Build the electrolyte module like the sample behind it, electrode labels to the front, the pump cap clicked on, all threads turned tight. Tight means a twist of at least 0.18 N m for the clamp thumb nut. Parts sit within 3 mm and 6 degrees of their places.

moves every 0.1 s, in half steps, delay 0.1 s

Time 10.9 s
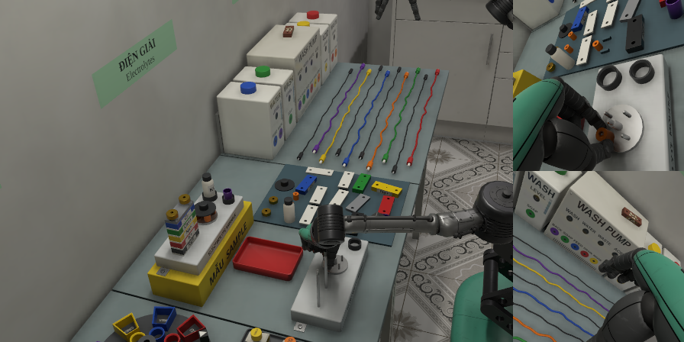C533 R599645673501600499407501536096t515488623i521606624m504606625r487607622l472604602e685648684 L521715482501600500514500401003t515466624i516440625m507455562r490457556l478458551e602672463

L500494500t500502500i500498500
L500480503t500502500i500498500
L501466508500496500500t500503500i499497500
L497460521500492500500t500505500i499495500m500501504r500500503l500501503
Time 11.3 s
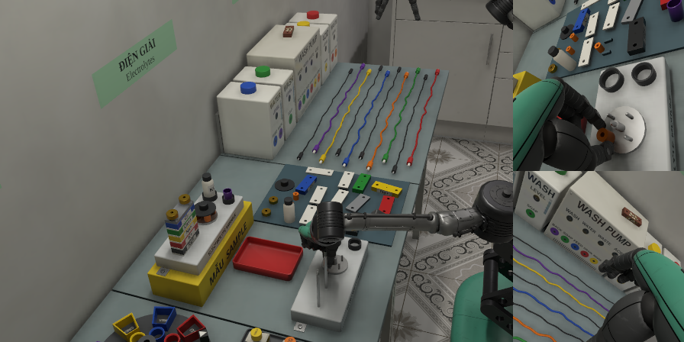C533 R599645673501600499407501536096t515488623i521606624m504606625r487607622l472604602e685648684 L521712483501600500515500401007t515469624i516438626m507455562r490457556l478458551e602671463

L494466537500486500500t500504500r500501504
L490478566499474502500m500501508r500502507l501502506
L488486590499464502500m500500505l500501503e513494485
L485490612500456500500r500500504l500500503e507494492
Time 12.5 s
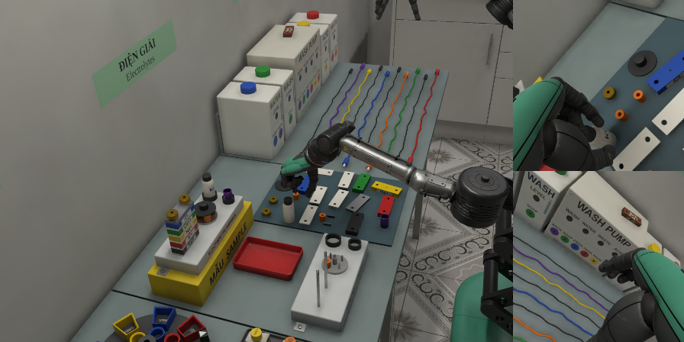C533 R599645673501600499407501536096t515488623i521606624m504606625r487607622l472604602e685648684 L510710544500600500584500445012t515473624i515433626m506457574r490459566l479460559e593670475

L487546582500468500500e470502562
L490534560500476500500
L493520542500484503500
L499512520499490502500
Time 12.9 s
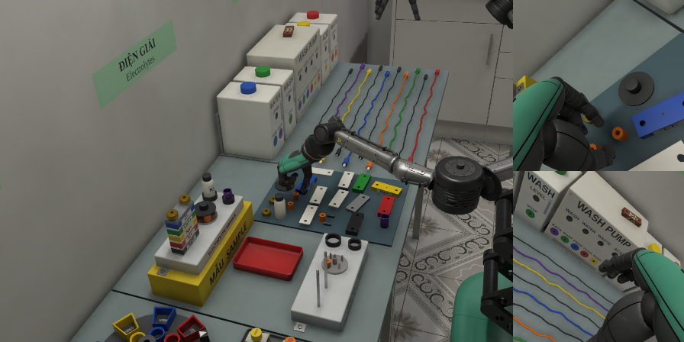C533 R599645673501600499407501536096t515488623i521606624m504606625r487607622l472604602e686648684 L508717557501600500592499460012t515473624i515433626m506457574r490459566l478461560e589670484

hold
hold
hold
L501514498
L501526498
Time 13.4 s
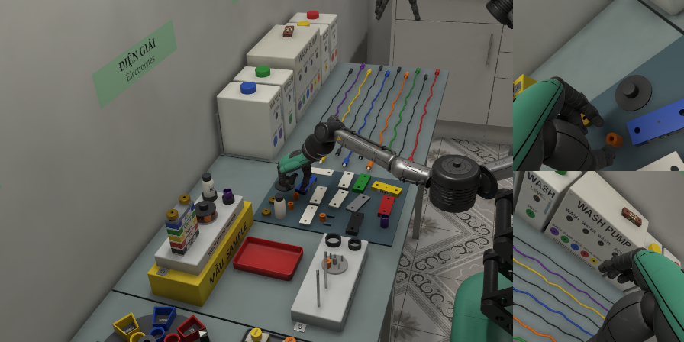C533 R599645673501600499407501536096t515488623i521606624m504606625r487607622l472604602e686648684 L508718559500600500593500463012t515473624i515433626m506457574r490459566l478461560e588671487

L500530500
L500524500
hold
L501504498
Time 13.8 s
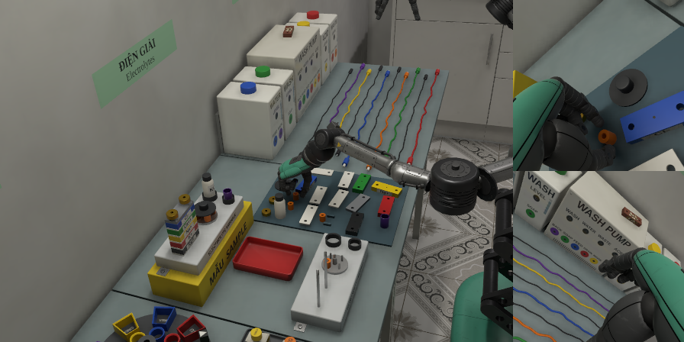C533 R599645673501600499407501536096t515488623i521606624m504606625r487607622l472604602e686648684 L508724559500600499593500463012t515473624i515433626m506457574r490459566l478461560e588673487

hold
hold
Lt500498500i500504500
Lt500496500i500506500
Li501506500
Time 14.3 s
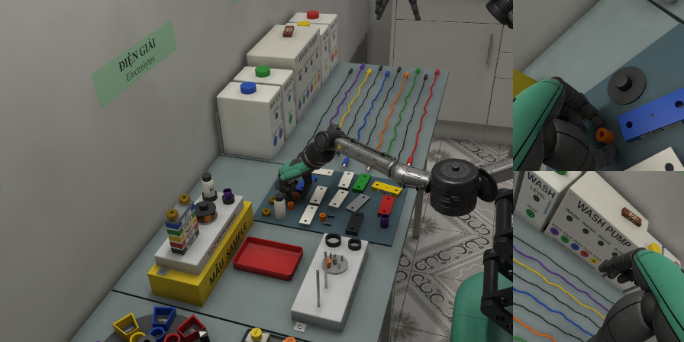C533 R599645673501600499407501536096t515488623i521606624m504606625r487607622l472604602e686648684 L508724558500600500593500463012t515473624i515434626m506457574r490459566l478461560e588673486

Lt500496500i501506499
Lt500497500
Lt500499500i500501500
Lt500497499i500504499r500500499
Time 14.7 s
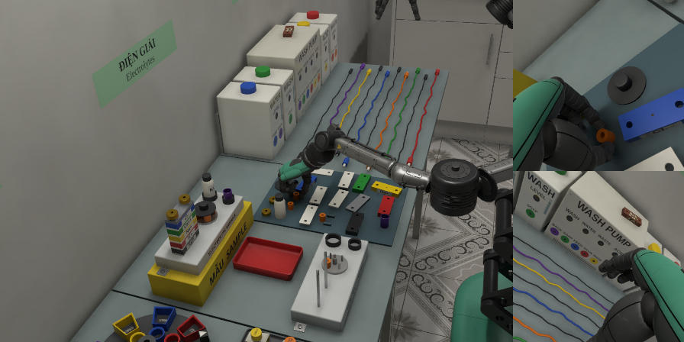C533 R599645673501600499407501536096t515488623i521606624m504606625r487607622l472604602e686648684 L508724558500600500593500463005t515469624i516440625m506457574r490459566l478461560e588673486

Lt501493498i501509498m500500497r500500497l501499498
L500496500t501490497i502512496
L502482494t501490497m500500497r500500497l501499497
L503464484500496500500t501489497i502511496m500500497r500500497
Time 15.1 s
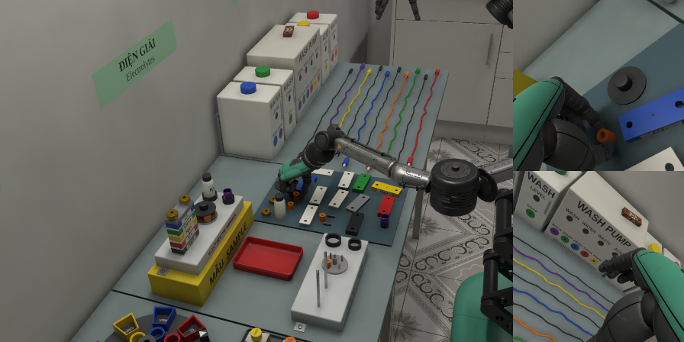C533 R599645673501600499407501536096t515488623i521606624m504606625r487607622l472604602e686648684 L508724558500600499593500463003t515468624i516442625m506457571r490459564l479460558e588673486

L507450461500492500500t501492498i501507498m500500497l500500498
L514444438500488500500t500495499i500504499m500500497r500500497l500500498
L518438415500482500500t500494499m500500497l500500498
L521442399500478500500t501493498i501506498r500499497l500499498
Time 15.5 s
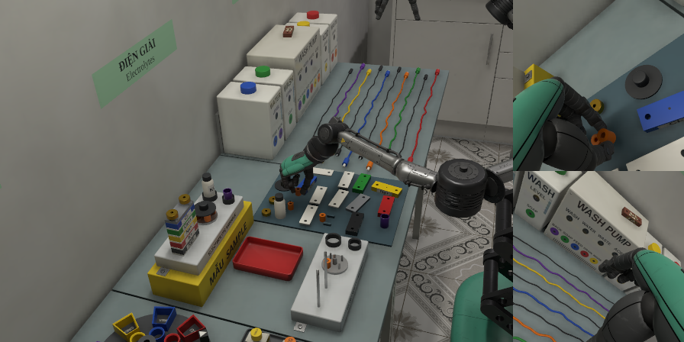C533 R599645673501600499407501536096t515488623i521606624m504606625r487607622l472604602e686648685 L510715551500600500595500467004t515468624i516442625m507457568r490459561l479460555e591670480

L523460395501478498500t501492498i501508498m500499497l500499498e542482430
L524480393501478498500t501491497i501509497r500499498l500499498
L523498385498476499500t501490497i501510496m500499498r500499498l500499498
L524506375498474499500t501489497i502511496m500499498
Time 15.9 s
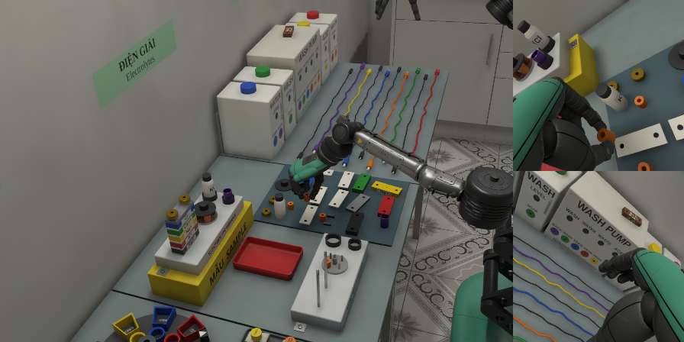C533 R599645673501600499407501536096t515488623i521606624m504606625r487607622l472604602e685648684 L515707531500600501598500483004t515468624i516442626m507456565r490458558l478459553e599667466

L526512369498472499500t501491497i501509497r499499498
L527512372498474499500t501492498i501507498
L523510388500476500500t501495499i501504499r500499500
L520508406500480500500t501496499m500501502r500500502l501501501
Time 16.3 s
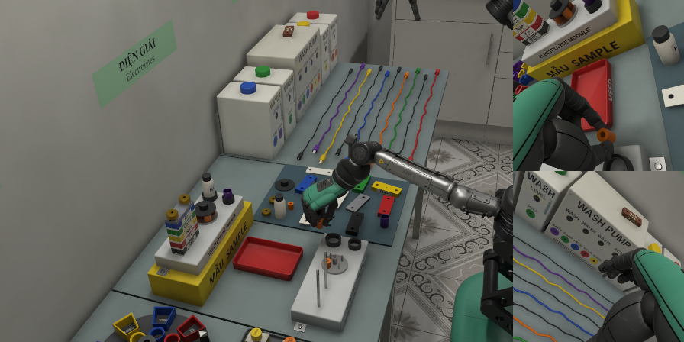C533 R599645673501600499407501536096t515488623i521606624m504606625r487607622l472604602e685648684 L521709501500600500600500504004t515468624i516442625m507455563r490457556l478458551e616668451

L515506431498484499500l501501502
L511504454498490499500m500501503r500501502
L504502477
hold
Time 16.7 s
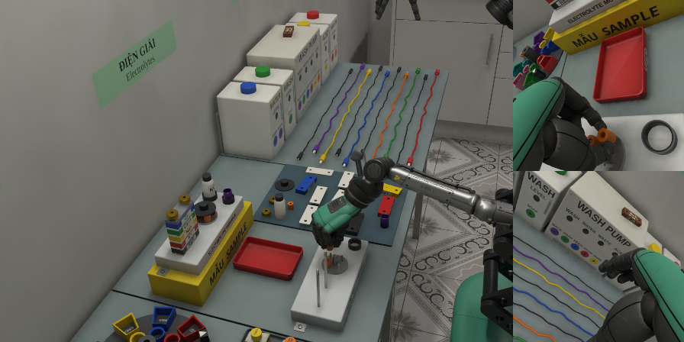C533 R599645673501600499407501536096t515488623i521606624m504606625r487607622l472604602e685648684 L524710489500600500599500513004t515468624i516441625m507456565r490458558l479459553e621668448

hold
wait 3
L501500498
L500502497
L500508497
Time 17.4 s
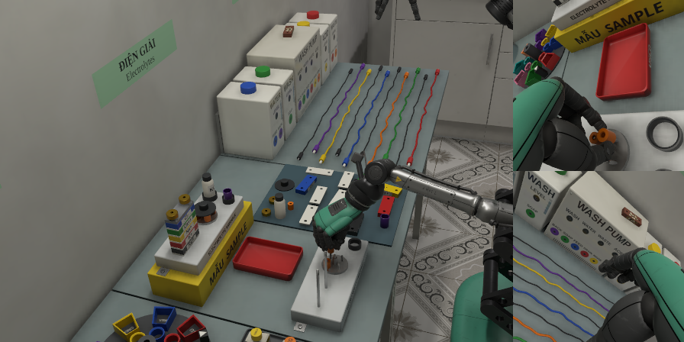C533 R599645673501600499407501536096t515488623i521606624m504606625r487607622l472604602e685648684 L524710488500600499599500514004t515468624i516441625m507456567r490458559l479459553e621668448

L501510498
L503512500
L500512500
L500512500
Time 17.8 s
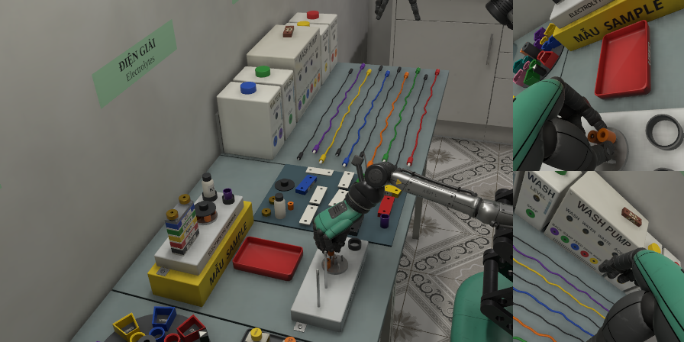C533 R599645673501600499407501536096t515488623i521606624m504606625r487607622l472604602e685648684 L524712488500600499599500514004t515468624i516441626m507456567r490458559l479459553e622669447

L500510500
L500510500
L500510500
hold
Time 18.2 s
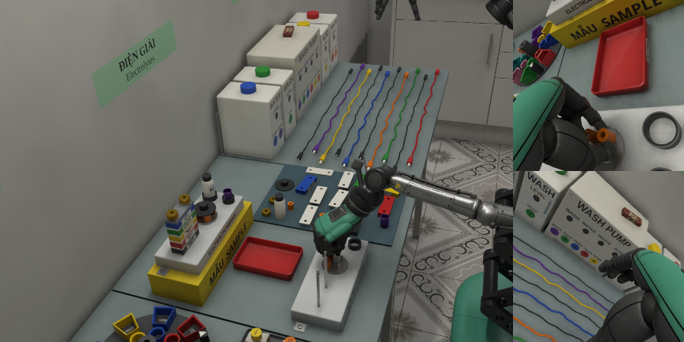C533 R599645673501600499407501536096t515488623i521606624m504606625r487607622l472604602e685648684 L524715488500600499599500513004t515468624i516441626m507456567r490458559l479459553e622669447

hold
hold
hold
L500498500t501496499i500504499
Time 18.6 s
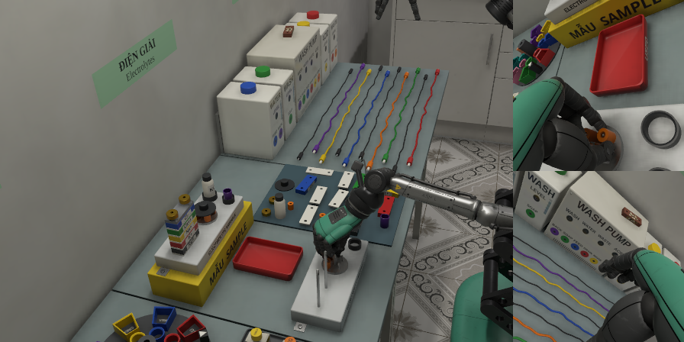C533 R599645673501600499407501536096t515488623i521606624m504606625r487607622l472604602e685648684 L524715488500600499599500513004t515468624i516441626m507456567r490458559l479459553e622669447

L500496500t500499500i500501500
Lt500501500i500499500
L500494500500498500500t500502500i500499500
L500482503t500502500i500498500
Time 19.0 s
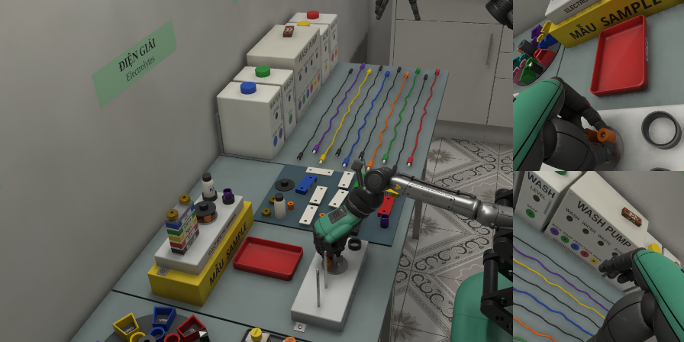C533 R599645673501600499407501536096t515488623i521606624m504606625r487607622l472604602e685648684 L524715488500600499599500514006t515469624i516440626m507456567r490458559l479459553e622669447

L499468507502494501500t500502500i500498500
L494466519502488501500t500504500i500494500m500500501r500500501l500500501
L491474532503480500500t500502500i499494500m500500502r500500502l500500502
L484490555507466501500m500499504l500500503
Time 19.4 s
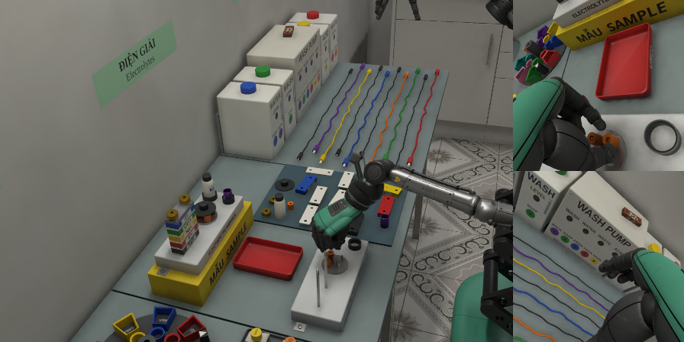C533 R599645673501600499407501536096t515488623i521606624m504606625r487607622l472604602e685648684 L523710489499600500598501518009t515472624i516438626m507456567r490458559l479459553e620669448

L476506577509452502500r500500502l500500503e434496549
L470516598509440505500m500500502r500500502e416496572
L466516609509432505500m499500502r500500502l500500502e407498594
L468522616510428506500t500501500r500500502e407504613
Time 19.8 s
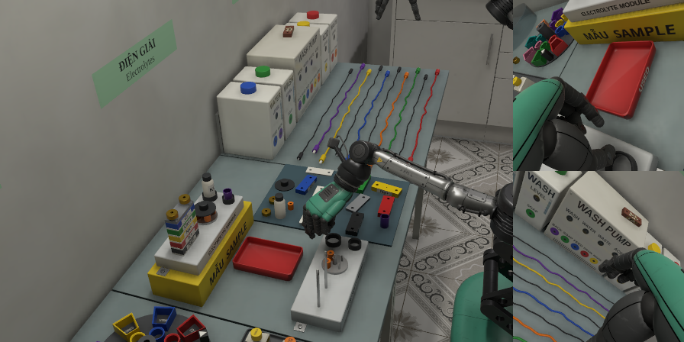C533 R599645673501600499407501536096t515488623i521606624m504606625r487607622l472604602e685648684 L518710504497600505588500548013t515473624i515433626m507455571r490458562l478459557e607668458

L467522617509428508500m500500502r500500502
L465522616506428511500l500501501
L467520614506430511500r500501501
L474518602504438511500m500501501r500501501l501501501
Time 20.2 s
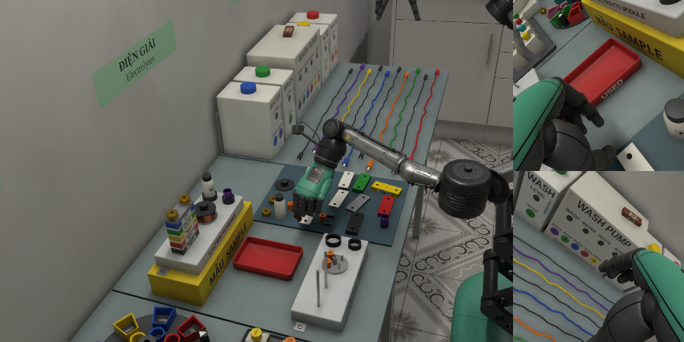C533 R599645673501600499407501536096t515488623i521606624m504606625r487607622l472604602e685648684 L510714528488599508553500585014t515473624i515433626m506456573r490458564l478460558e589670484

L479514588504450511500r500501501
L485510563503462508500m500501501r500501501
L489508540500474506500
L494504519500486503500r500500501
